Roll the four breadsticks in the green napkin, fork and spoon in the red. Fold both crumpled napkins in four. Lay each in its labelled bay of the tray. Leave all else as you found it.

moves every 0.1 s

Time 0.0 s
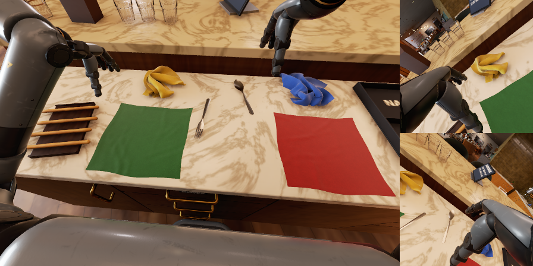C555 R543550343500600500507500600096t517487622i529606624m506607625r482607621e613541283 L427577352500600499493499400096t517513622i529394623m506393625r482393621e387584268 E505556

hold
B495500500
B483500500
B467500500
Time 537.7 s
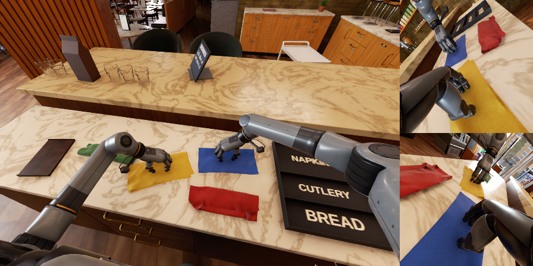C545 R531653362501600500400501501040t516519624i526575625m506575625r485575621e587567292 L455655344499600500404499470040t517481623i526425625m506425625r485425621e404609259 E512546

R500506500 L500505500
L500504500
hold
hold
Rt500506500i500495500m500496500r500495500 Lt500495500i500504500m500505500r500504500
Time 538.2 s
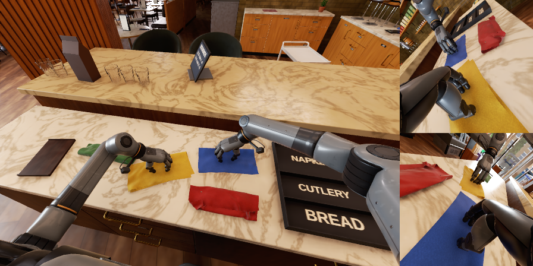C545 R531654362500600500400500501040t516519624i526575625m506575624r485575621e587568293 L455655345500600501404500470039t517481623i526426624m506425625r485425621e404609259 E512546

hold
Rm500496500r500495500 Li500504500m500505500r500504500
Rt500505500i500495500m500496500r500495500 L499504500t500496500i500504500m500505500r500504500
Ri500495500m500496500r500495500 Li500504500m500505500r500504500
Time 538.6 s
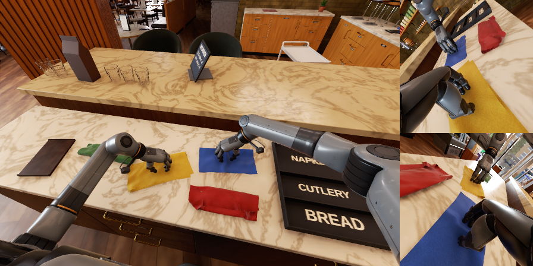C545 R531654362500600500400500501030t516524624i526571625m506570624r485569621e587568293 L455655345500600501404500470030t517476623i526429624m506431625r485430621e404609259 E512546

Rt500504500i500495500m500496500r500495500 Lt500496500i500504500m500505500r500504500
Rt500505500i499495500m500496500r500495500 Lt500496500i500504500m500505500r500504500
Ri499495500m500496500r500495500 Lt500496500i500504500m500505500r500504500
Rt500505500i499494500m500496500r500495500 Lt500496500i500504500m500505500r500504500
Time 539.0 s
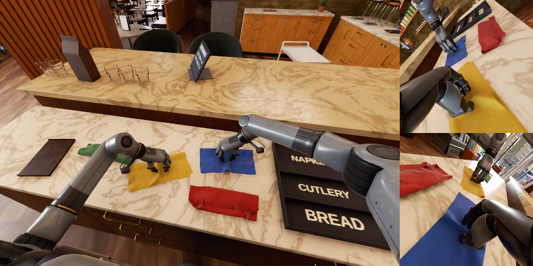C545 R531654362500600500400500501021t516529624i525566625m506565624r486563621e587568293 L455655345500600501404500470021t517473624i525433624m506436625r486435621e404609259 E512546

Rt500505500i499494500m500496501r500495500 Lt500496500i500504500m500506500r500504500
Rt501505500i499493500m500496501r500495500 Lt500495500i500505500m500506500r500504500
Rt501506500i499493500m500495500r500495500 Lt500495500m500506500r500504500
Rt500506499i499493499m500494499r500495500 Lt500495500i500505500m500506500r500504500
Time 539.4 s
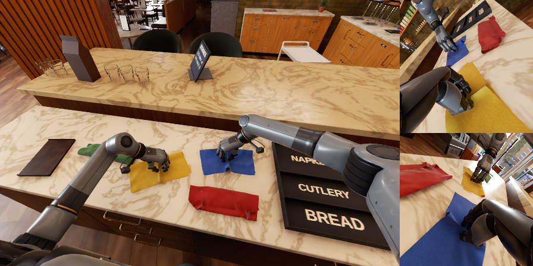C545 R531653362500600500400500501010t517534624i525559626m506560625r487557621e587568293 L455655345500600501404500470013t516468624i525437625m506442625r486440621e404609259 E512546

Rt500506499i499492499m500494499r500494500 Lt500495500i499505500m500506499r500504500
Rt500506500i499492499m500495500r501494500 Lt500495500i499505500m500506499r500504500
Rm500495500r501494500 Lt500495500i500505500m500506500r500504500
Rt501506500i499493499m500495500 Lt500494500i499506500m500505500r500504500
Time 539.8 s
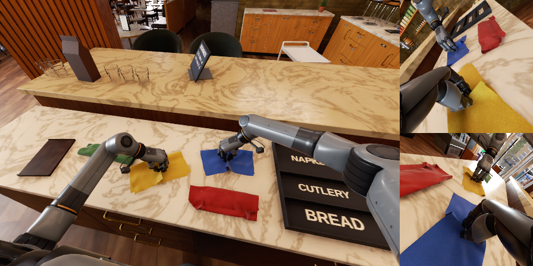C545 R531654362500600500400500501000t516537624i524554626m506555625r487551621e587568293 L455655345500600501404500470002t516464624i525441625m506448624r487444621e404609259 E512546

Ri500498499m500494499 Lt500494500i499506500m500504500r500505500
Rt501503499m500494499 Lt500493500i499507500r500505500
Rt502516495i499490497m500496498 Li500503499r500505500
Rt503527490i499484494m500493496 Lt502484495i499510497m500504498r500504500
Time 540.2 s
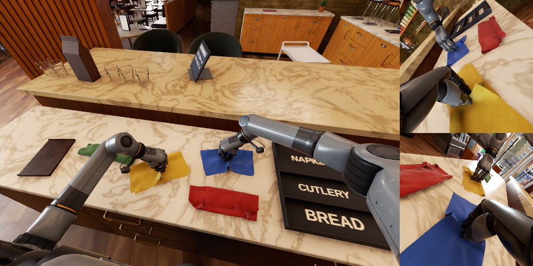C545 R531653362501600500400501501000t516537625i524552625m506551625r487548621e587567293 L455655345500600501404500470000t516460625i524445626m506451626r487450621e404609259 E512546

Rt505535484i498480491m500491494 Lt504474489i499517494m500508496
R500504500m500490495 Lt505467484i498522491m500509494
Rm500490495
Rt505533485
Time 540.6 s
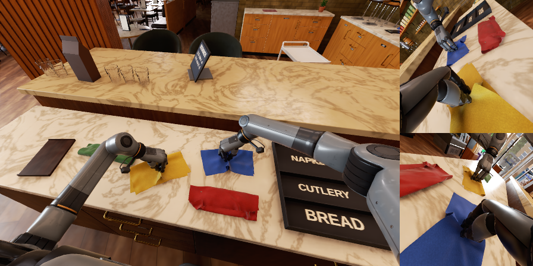C545 R531654362501600500400501501000t516539625i524552626m506552625r487548621e587567293 L455655345500600501404500470000t515458624i524446626m506452625r487452621e404609259 E512546

Lm500509495
Lt506470485
hold
R500505500 L499506500
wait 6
R500503500 L499505500
R500501500 L499503500
R500498500 L499501500
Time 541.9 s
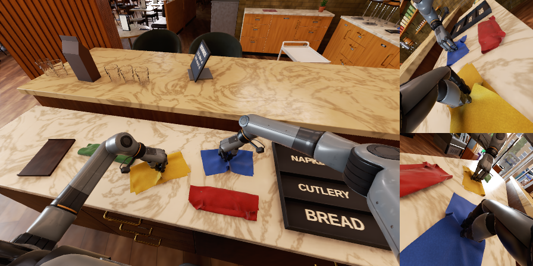C545 R531653362501600500400501501000t516539625i524552626m506552625r487548621e587567293 L455655345500600501404500470000t515458624i524446626m506452625r487453621e404609259 E512546

R500494500 L499498500
R500491500 L499495500
R500489500 L500493500
R500489500 L500492500
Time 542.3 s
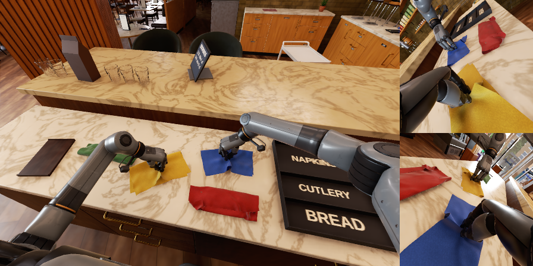C545 R531651362501600500400501501000t516539624i524553626m506552625r487548621e589565292 L455653344499600500404499470000t515458624i524446626m506452625r487453621e404608259 E512546

R500490500 L500492500
R501491500 L500493500
R500492500 L500494500
R500493500 L500495500
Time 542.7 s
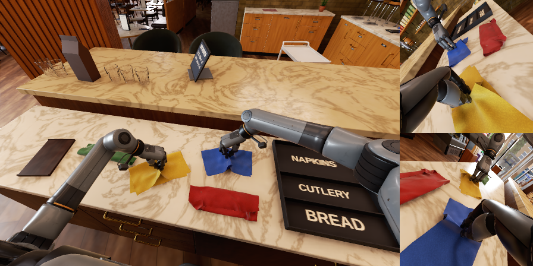C545 R531646362501600500400501501000t516539624i524553626m506552625r487548621e590563292 L455650344499600500404499470000t515458624i524446626m506452625r487453621e403608259 E512546

R500495500 L500496500
hold
hold
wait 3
L499500499
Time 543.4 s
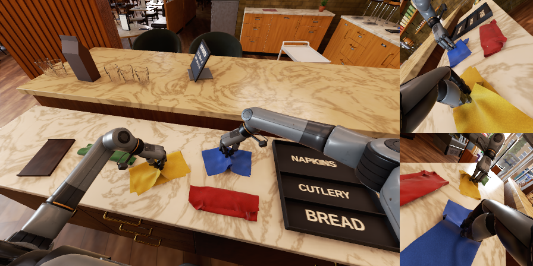C545 R531645362501600500400501501000t516539624i524553626m506552625r487548621e590563292 L455649344499600500404499470000t515457624i524446626m506452625r487453621e403607260 E512546

hold
hold
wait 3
R500498499 L500502500
R500496499e500494502 L500504500
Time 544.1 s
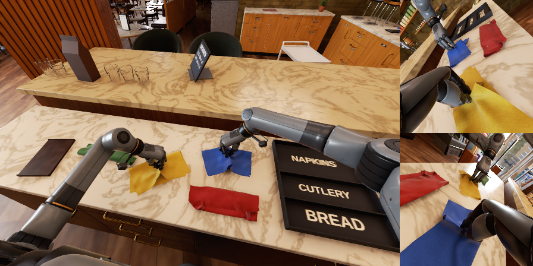C545 R531644362501600500400501501000t516540624i524553626m506552625r487548621e591563292 L455649344499600500404499470000t515457624i524446626m506452625r487453621e403607259 E512546

R501494500 L500505500
R500493500 L500507500
R500492500 L500508500
R500491500 L500509500
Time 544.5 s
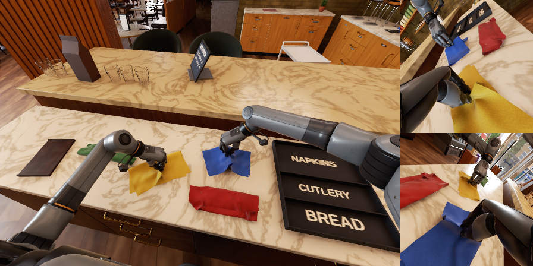C545 R531642362501600500400501501000t516540624i524553626m506552625r487548621e591560292 L455652344499600500404499471000t515457624i524446626m506452625r487453621e403608259 E512546

R500491500 L500508499
R500492500 L500507499
R500493500 L500506500
R500495500 L500505500
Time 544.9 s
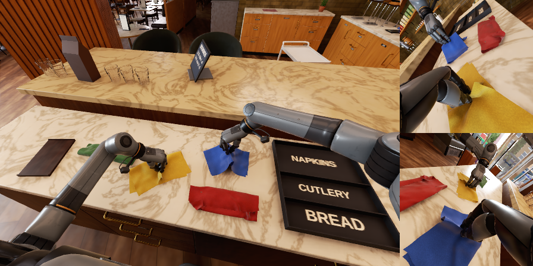C545 R531638362501600500400501501000t516540624i524553626m506552625r487548621e592558292 L455655345499600500404499470000t515458624i524446626m506453625r487453621e404609259 E512546

hold
hold
hold
L500505500
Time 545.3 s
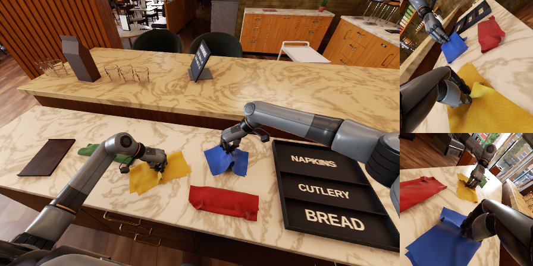C545 R531638362501600500400501501000t516540624i524553626m506552625r487548621e592558292 L455655345499600501404500471000t515458624i524446626m506453625r487453621e404609259 E512546

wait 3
R500499501 Lt505472487i499518492m500507496r500498500
R500497501 Lt503489495i500505497m500493501r499489501
R500494501 Lt501513500i501488500m500478503r498479501
R500492501 Lt502521500i502479499m500476500r498477501
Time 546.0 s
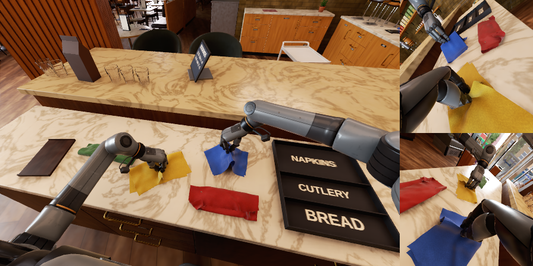C545 R531636362501600500400501501000t516540624i524553626m506552625r487548621e593557292 L455655345499600501404500471000t516458623i524444625m506447625r486442622e404609259 E512546

R500491501 Lt502524501i502478499m500476500r499485500
R500491501 Lt500519500i502479499m500480499r499491499
R501490501 Li502484499m500484499r499494499
R501490501 Lt500508499i501488499m500489499
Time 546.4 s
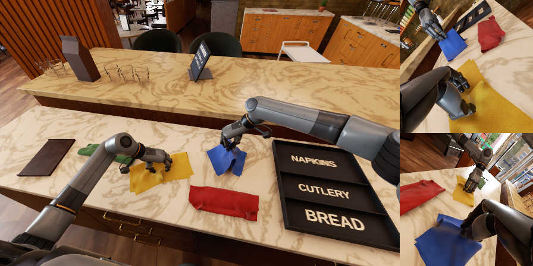C545 R531632362501600500400501501000t516540624i524553626m506552625r487548621e594555291 L455655345499600501404500471042t517480624i526422624m506421624r485425621e404609259 E512546

R500490501 Lr500498500
R499490500 Lt500506500i500497500m500498500
R499489500 Lt500495500i500501501m500498501
R500490500e502491499 Lt501486499i499508501m500502501
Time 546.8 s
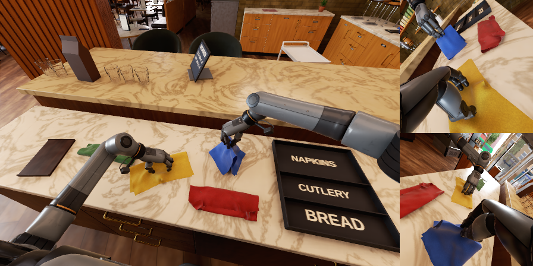C545 R531628362501600500400501501000t516540624i524553626m506552625r487548621e595553291 L455655345499600500404499471050t517483623i527417623m506417623r485423621e404609259 E512546

R500490501 Lt501477496i499513500m500506501
R500490501 Lt502476494i499515499m500507500
R500490501 Lt501486496m500506499r500502500
R500490500 Lt499520504i500496502m500503501r500500499
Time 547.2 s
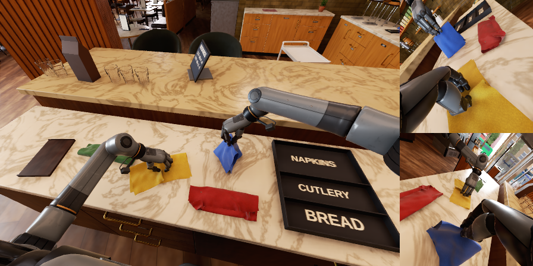C545 R531623362501600500400501501000t516540624i524553626m506552625r487548621e595551291 L455656345500600501404500471015t519458618i526431623m506423623r485424621e404609259 E512546

R499490500 Li501491502r500499500
R500490500 Li501490502m500500502r500499500
R500491501 Li501490501
R500492501
